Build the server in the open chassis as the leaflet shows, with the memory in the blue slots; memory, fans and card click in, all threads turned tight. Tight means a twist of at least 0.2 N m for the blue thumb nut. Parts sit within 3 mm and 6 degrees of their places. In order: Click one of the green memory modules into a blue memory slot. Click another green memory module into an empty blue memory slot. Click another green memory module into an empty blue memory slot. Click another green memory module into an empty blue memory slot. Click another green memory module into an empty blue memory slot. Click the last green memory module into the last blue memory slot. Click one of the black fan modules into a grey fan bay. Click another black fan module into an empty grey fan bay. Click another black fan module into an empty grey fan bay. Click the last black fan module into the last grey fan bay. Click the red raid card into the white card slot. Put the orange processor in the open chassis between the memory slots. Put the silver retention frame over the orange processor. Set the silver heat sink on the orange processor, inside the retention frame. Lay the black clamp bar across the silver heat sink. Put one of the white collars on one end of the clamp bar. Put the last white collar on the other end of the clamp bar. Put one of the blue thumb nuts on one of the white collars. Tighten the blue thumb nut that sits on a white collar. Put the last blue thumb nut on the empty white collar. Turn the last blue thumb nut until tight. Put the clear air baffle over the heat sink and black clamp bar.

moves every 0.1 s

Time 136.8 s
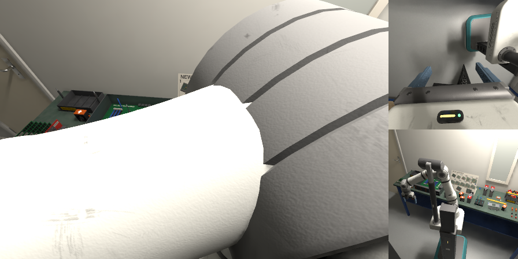C550 R428604238499600500600501510110e512514263 E495550

hold
R499499510
R497499525500501500500
R496498541
R495498552500501500500
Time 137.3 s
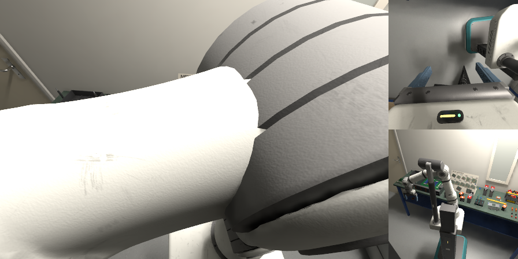C550 R427603249499600500600501509110e513514265 E495550

R495497558500502500500
R496498561
R500498561
R503498561501501500500
R507497560501502500500
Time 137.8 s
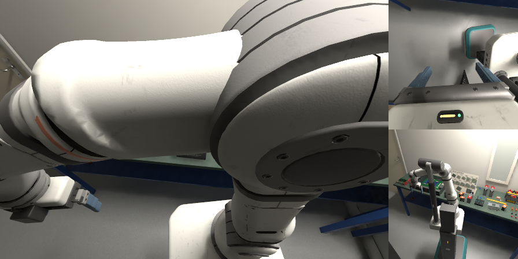C550 R427602280500600499600501506110e514513270 E495550

R510497560501502500500
R513497560500502500500
R517497559500502500500
R520497558501502500500
R523497556
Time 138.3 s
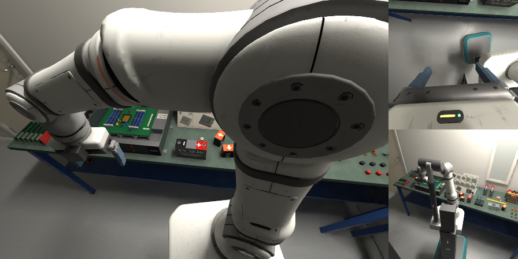C550 R435601309499600499600501502110e516513275 E495550

R527497554501501500500
R530498553501502500500
R533498552
R536498550501502499500
R538498547
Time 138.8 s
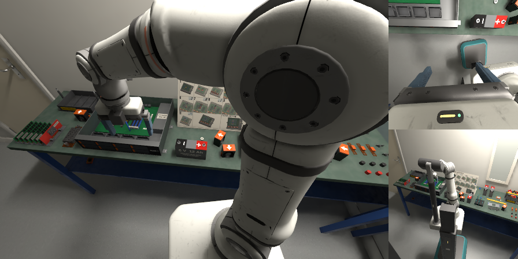C550 R452600335499600500600501500110e520513279 E495550

R541498545500502500500
R544499542
R547499540501502500500
R549499536501502499500
R551499534
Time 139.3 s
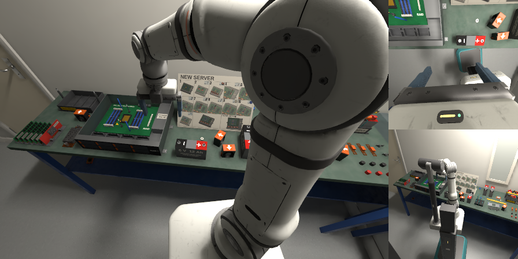C550 R475599355499600500600501497110e524513282 E495550

R553500531500501499500
R554500528500502499500
R556500524
R557500521501502499500
R559500517
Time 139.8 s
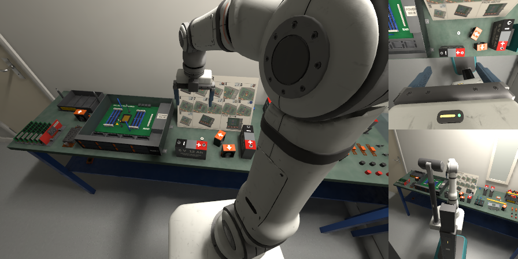C550 R503600368499600500600501494110e528513283 E495550

R559499514501502500500
R560499510
R561500507500502499500
R561500503
R561500500500502499500
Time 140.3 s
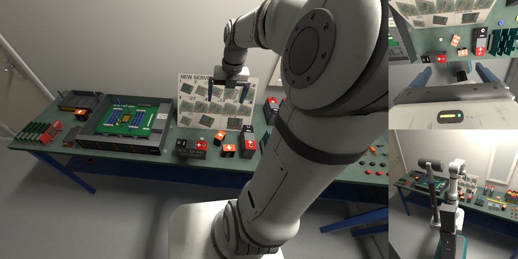C550 R533599371499600500600501491110e533513283 E495550

R561500496
R560500494500502499500
R553500493
R543500494500501499500
R528500496
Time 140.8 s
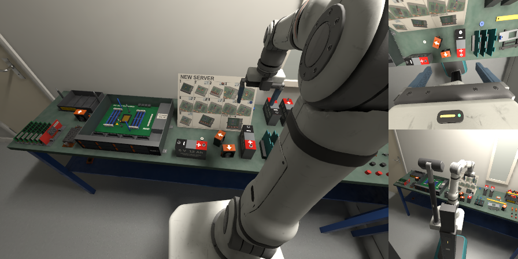C550 R559599368499600500599501489110e537513283 E495550

R513500498
hold
hold
hold
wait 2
E498500
